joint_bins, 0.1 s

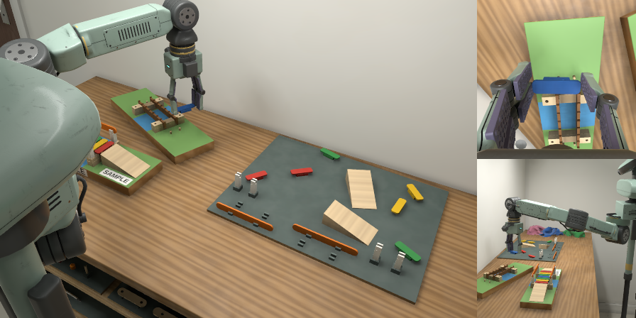R joints -51 108 87 81 72 96 -91, 789 80 132, -1 0 -100, -85 52 0, 57. Torso joints 618. Base. Camera -66 -453 693, 74 32 -60, 41 -91 2

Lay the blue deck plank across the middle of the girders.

127 126 130 117 131 127 138 101 128 128 128 128
